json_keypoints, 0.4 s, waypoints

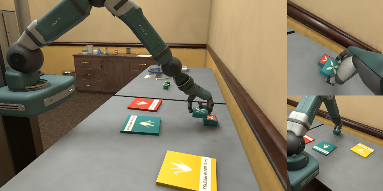R 689 177 848, 5 27 -96, 99 -11 2, 37, tips 16 10 124, 16 82 126, 6 44 72. Camera 598 -638 1175, -17 93 -31, 98 18 0
{"arm": {"points": [683.8, 145.2, 963.4, 660.7, 180.4, 847.4, 717.8, 174.3, 848.4], "thumb": [15.5, 10.3, 124.3], "index": [15.5, 82.1, 125.7], "middle": [6.0, 43.5, 71.7]}}

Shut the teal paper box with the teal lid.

{"arm": {"points": [729.7, 177.1, 955.5, 705.4, 205.3, 838.2, 760.6, 203.5, 839.3], "thumb": [15.0, 11.9, 124.3], "index": [15.6, 80.7, 125.7], "middle": [5.9, 43.5, 72.4]}}
